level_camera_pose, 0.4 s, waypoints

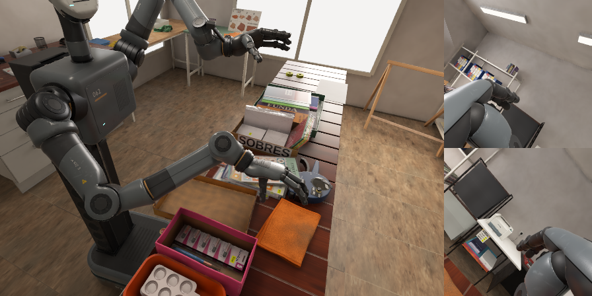R 192 518 441, 41 85 -32, 85 -49 -21, 96, tips 17 -13 122, 29 106 123, 6 107 125, -18 107 121. L 160 211 742, 65 13 -75, -74 36 -57, 96, tips 17 13 122, 29 -106 123, 6 -107 125, -18 -107 121. Base. Camera 1662, 3 63 78, 100 -4 0
R548630360541585468585451479096t500500500i500500500m500500500r500500500 L540553436565513425426536443096t500500500i500500500m500500500r500500500 B500500500

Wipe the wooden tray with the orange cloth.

R549638377527595485581469451096 L540554435564514424425534443096
